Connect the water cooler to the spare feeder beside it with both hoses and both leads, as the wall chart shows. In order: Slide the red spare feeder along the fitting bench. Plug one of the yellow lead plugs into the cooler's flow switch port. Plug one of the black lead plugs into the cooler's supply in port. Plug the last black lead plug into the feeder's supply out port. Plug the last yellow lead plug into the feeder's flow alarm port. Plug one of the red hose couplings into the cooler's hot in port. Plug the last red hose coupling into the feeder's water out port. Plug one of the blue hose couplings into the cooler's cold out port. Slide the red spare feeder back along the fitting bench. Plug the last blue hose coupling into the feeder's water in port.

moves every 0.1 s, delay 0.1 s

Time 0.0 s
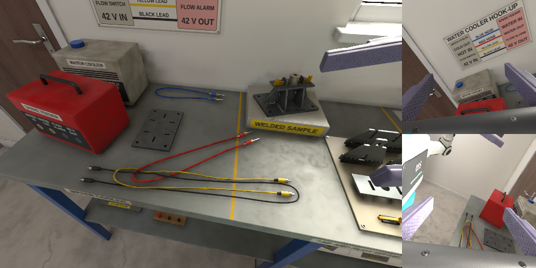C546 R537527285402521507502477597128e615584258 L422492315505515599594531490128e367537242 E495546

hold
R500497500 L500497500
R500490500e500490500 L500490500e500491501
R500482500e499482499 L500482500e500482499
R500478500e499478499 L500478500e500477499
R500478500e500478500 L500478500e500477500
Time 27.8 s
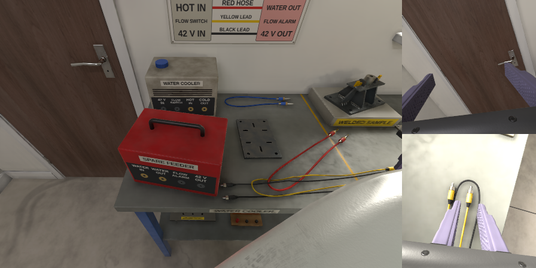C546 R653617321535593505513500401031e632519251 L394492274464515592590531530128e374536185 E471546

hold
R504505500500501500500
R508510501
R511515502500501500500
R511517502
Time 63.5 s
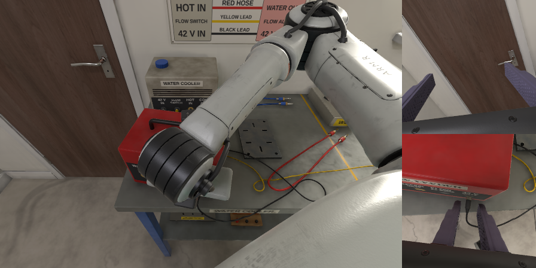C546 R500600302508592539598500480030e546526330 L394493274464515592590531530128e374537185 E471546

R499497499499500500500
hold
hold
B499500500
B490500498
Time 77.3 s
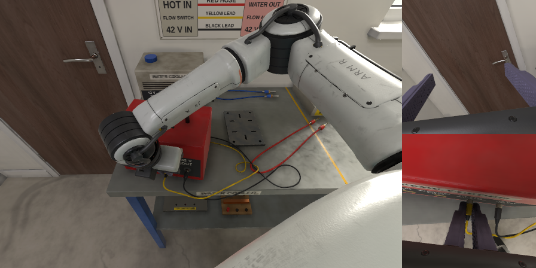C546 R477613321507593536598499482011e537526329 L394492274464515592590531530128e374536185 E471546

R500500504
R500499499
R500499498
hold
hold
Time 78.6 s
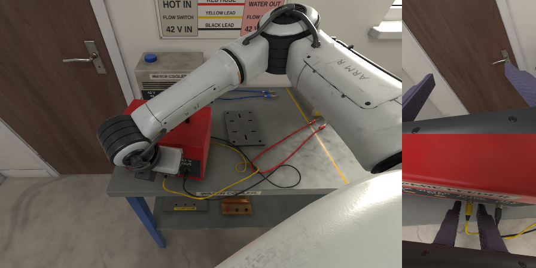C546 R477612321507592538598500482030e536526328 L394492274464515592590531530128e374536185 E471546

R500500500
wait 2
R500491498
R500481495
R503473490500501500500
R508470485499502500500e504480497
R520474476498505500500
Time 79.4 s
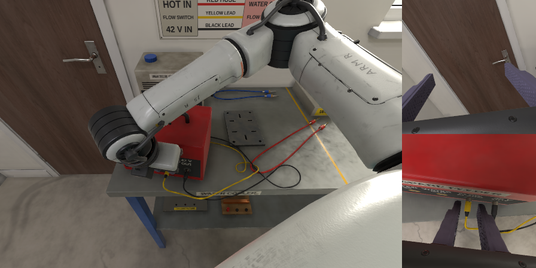C546 R477605318507592538598500482030e536523328 L394492274464515592590531530128e374536185 E471546

R531482467498508500500
R534488467498508500500
R530490471497507500500
R523492477498506500500
R517495483498505500500
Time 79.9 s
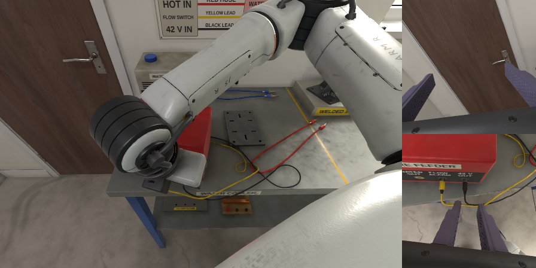C546 R492595303510593534596501471030e542516327 L394492274464515592590531530128e374536185 E471546

R509498491
hold
R500500500500500499500
R500500500
B501500500
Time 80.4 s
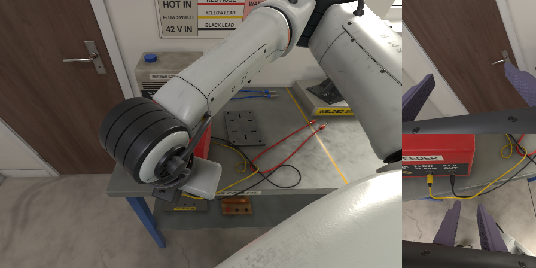C546 R496594299511594532594500466030e542515327 L394492274464515592590531530128e374536185 E471546

B509500500
B520500500
B525500500
B520500500
hold
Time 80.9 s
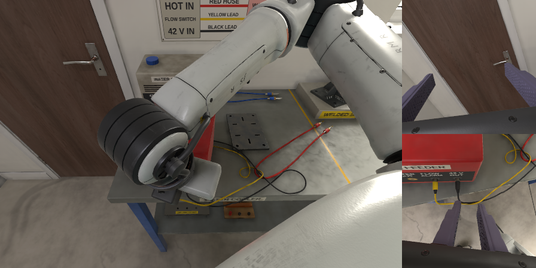C546 R496594298512594532594500466030e543515327 L394492274464515592590531530128e374536185 E471546

hold
hold
hold
hold
hold
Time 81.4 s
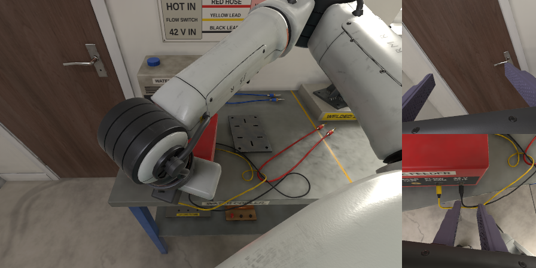C546 R496594299512594532594500466030e542515327 L394492274464515592590531530128e374536185 E471546

hold
R507498503500503500500
R515496506500507500500
R525493509500511500500
R532491512499515500500
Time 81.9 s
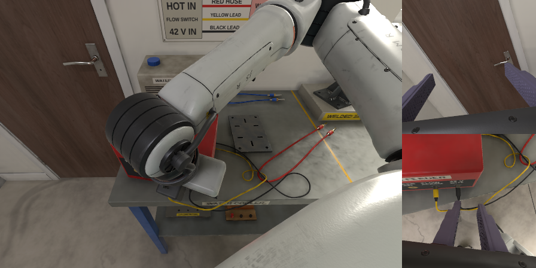C546 R499593300513594532592500462030e546515328 L394492274464515592590531530128e374536185 E471546

R540491518499518501500
R545492523499519501500
R546494527498518502500
R544496531497516502500
R541500535497513502500
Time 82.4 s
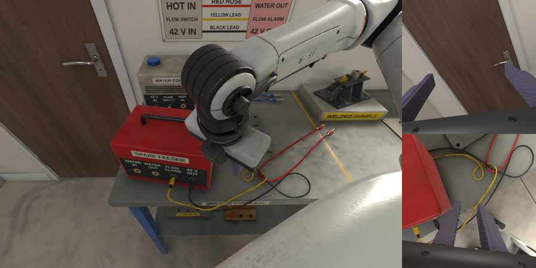C546 R521588310519595524576501435030e576517326 L394492274464515592590531530128e374536185 E471546

R539503537498511502500e556516476
R537504539498509503500e547516474
R536504540497508504500e541515473
R536505540497508503500e533515476
R536505539498507503500e525514479
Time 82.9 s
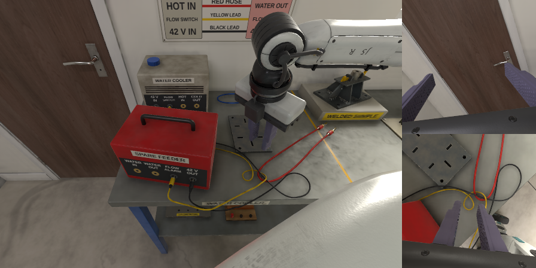C546 R542590330517598513561501420030e606526313 L394492274464515592590531530128e374536185 E471546

R538507538499506502500
R541508536500505501500
R543510533501504499500
R545511531
R547513528502500497500
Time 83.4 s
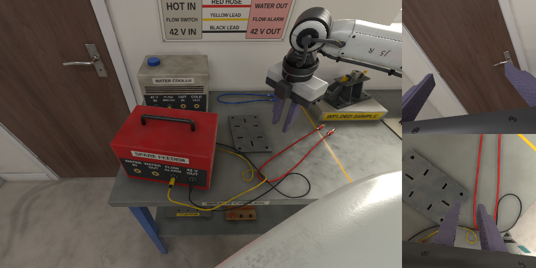C546 R564594349514599508551500414030e617533302 L394492274464515592590531530128e374536185 E471546

R548514526503499496500
R548514525503499496500
R548514524503499496500
R549514524503499496500
R549514524503499496500
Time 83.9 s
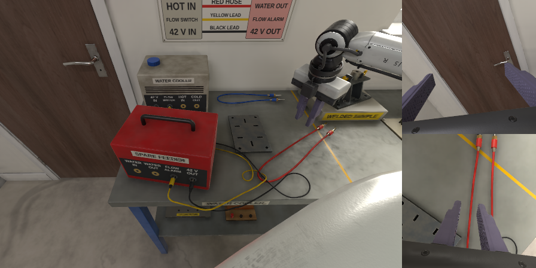C546 R590601363519597511551500414030e622536295 L394492274464515592590531530128e374536185 E471546

R548515524503499496500
R545515523503499496500
R537517520502499497500
R528518515502499497500
R516517510
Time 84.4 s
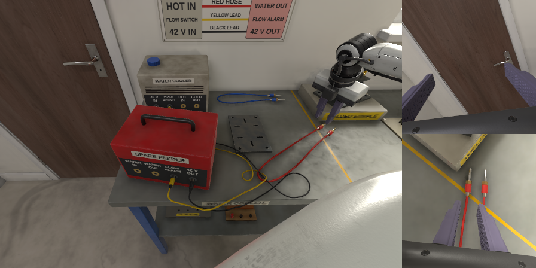C546 R615610375524596515552500415030e623537294 L394492274464515592590531530128e374536185 E471546

R507514506
R502508502
R499503501
hold
hold
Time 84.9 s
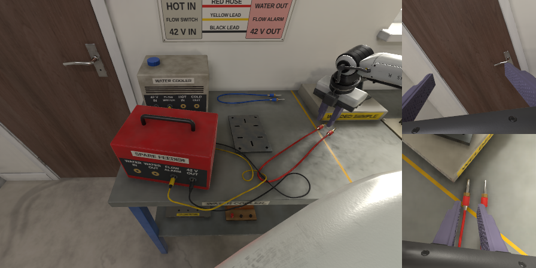C546 R619616377526595516553500415030e622537295 L394492274464515592590531530128e374536185 E471546

R501504502500499500500
R502509504500498500500
R502513505500497500500
R503515506500497500500
R504515505
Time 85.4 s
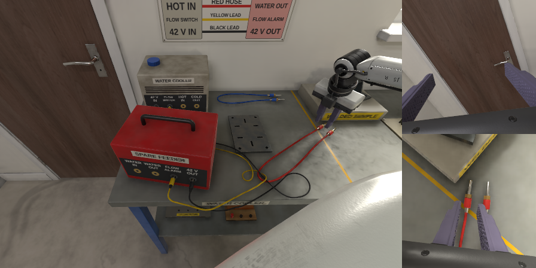C546 R620619379526595517555500417030e621537296 L394492274464515592590531530128e374536185 E471546

R504514504
R502510502
R502507501
R501504501
hold
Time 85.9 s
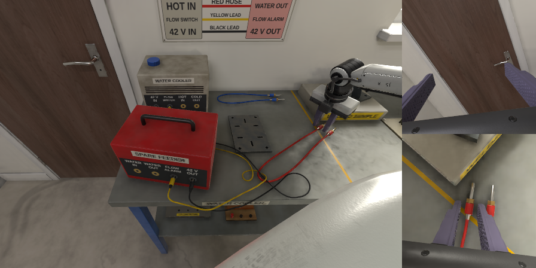C546 R621626381525595517556500417030e619538299 L394492274464515592590531530128e374536185 E471546

R500501500
R500501500500499500470
hold
R500500500500500500500
hold
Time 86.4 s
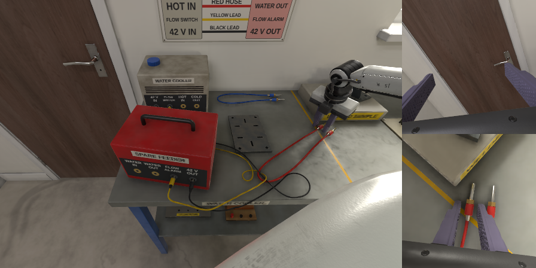C546 R621627381525595518557500418030e619538299 L394492274464515592590531530128e374536185 E471546

hold
hold
hold
hold
hold
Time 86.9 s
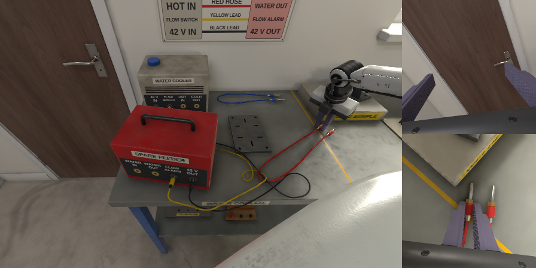C546 R622627381525595518557500418014e619538299 L394492274464515592590531530128e374536185 E471546

hold
R500500499
hold
hold
hold
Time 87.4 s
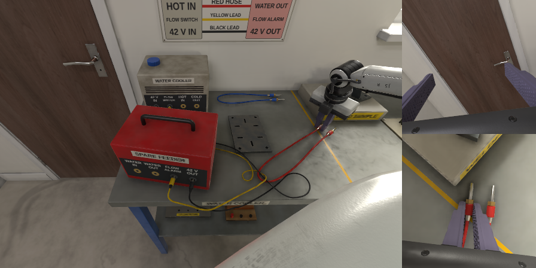C546 R621627381525595518557500418014e619538299 L394492274464515592590531530128e374536185 E471546

R500493500
R499485501
R494477503500498500500
R486472506500495500500
R473472511500491500500
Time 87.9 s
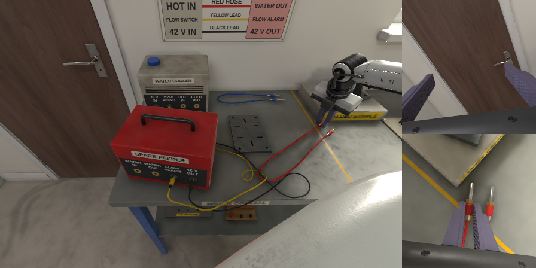C546 R620621381525595518558500418014e620537298 L394492274464515592590531530128e374536185 E471546

R461473517500487500500
R454474519499485500500
R452475519499484500500
R450478516500483500500
R448482512500483500500
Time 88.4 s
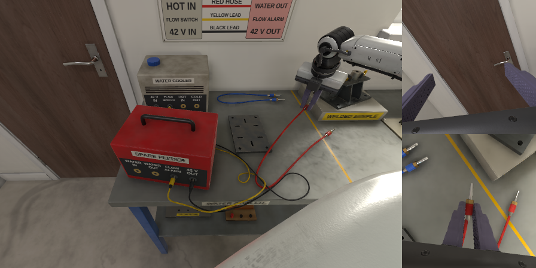C546 R600606390520595523575500434014e615536305 L394492274464515592590531530128e374536185 E471546

R446486507500482500500e485492513
R444490503500482501500
R443493500500482501500
R444497497500482501500
R444499495500483500500
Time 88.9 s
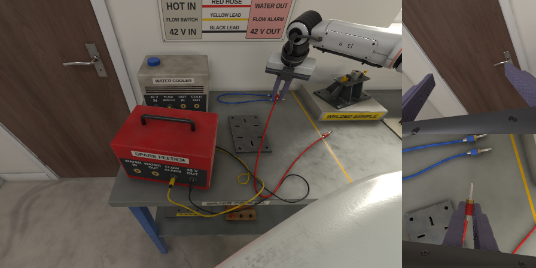C546 R570599393512595529593500463014e607533313 L394492274464515592590531530128e374536185 E471546

R443499493500484500500
R443501492500486501500
R444503490500488501500e476496515
R446505489500489501500e474496515
R446506488500490500500e471498515
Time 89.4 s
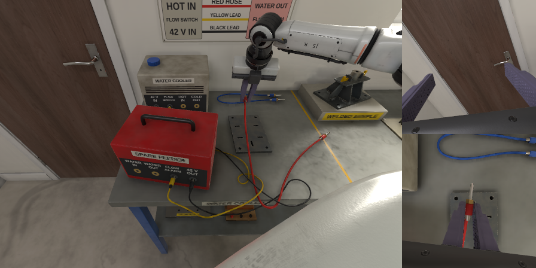C546 R539599389503595531600500490014e596532321 L394492274464515592590531530128e374536185 E471546

R446508488500492500500
R446508489500494501500
R446509490500496501500
R446510492
R448511495500501500500
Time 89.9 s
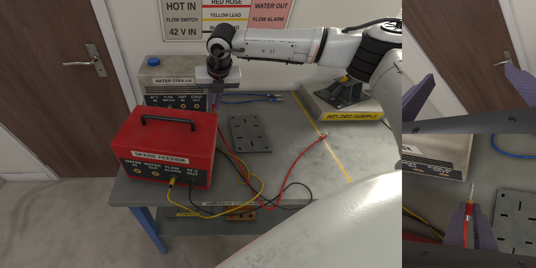C546 R510603383499595531600500504014e578532328 L394492274464515592590531530128e374536185 E471546

R452511498500503500500
R460510501
R469507503501501501500
R479505504
R487503503
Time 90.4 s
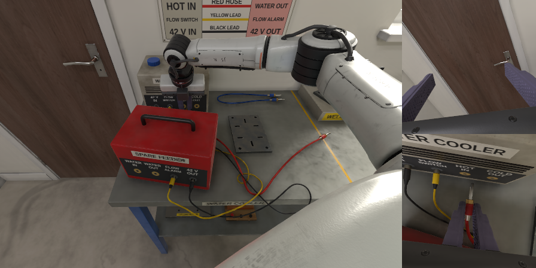C546 R486609382500595530600500502014e555535331 L394492274464515592590531530128e374536185 E471546

R493501502
hold
hold
hold
hold
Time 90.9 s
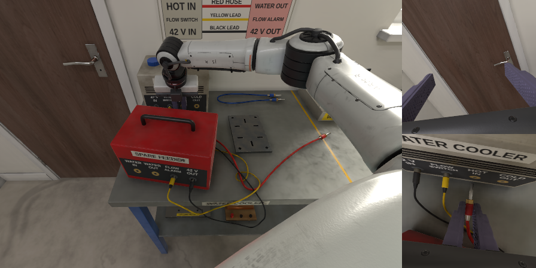C546 R482610383499595531600500502014e551536331 L394492274464515592590531530128e374536185 E471546

hold
hold
hold
hold
hold
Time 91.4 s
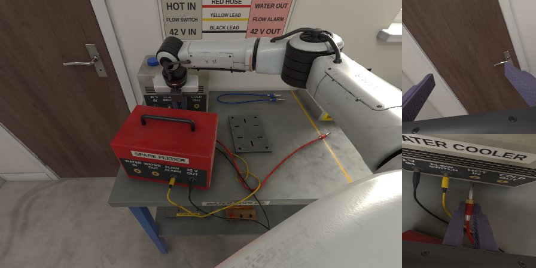C546 R483610383499595531600500502014e551536331 L394492274464515592590531530128e374536185 E471546

hold
hold
hold
hold
hold
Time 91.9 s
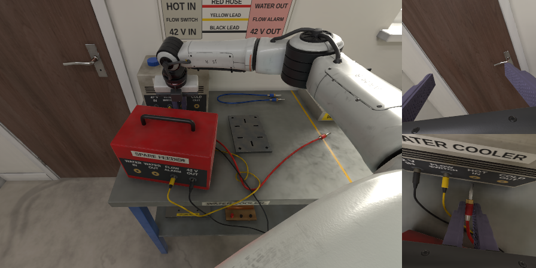C546 R483610383499595531600500502014e551536331 L394492274464515592590531530128e374536185 E471546

hold
hold
hold
hold
hold
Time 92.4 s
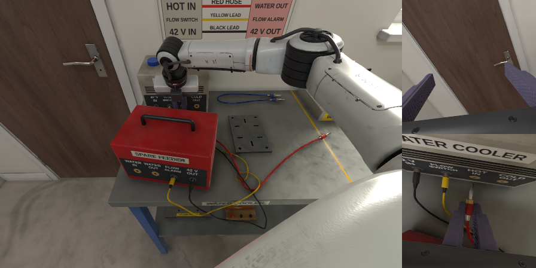C546 R483610383499595531600500502014e551536331 L394492274464515592590531530128e374536185 E471546

hold
hold
hold
hold
hold
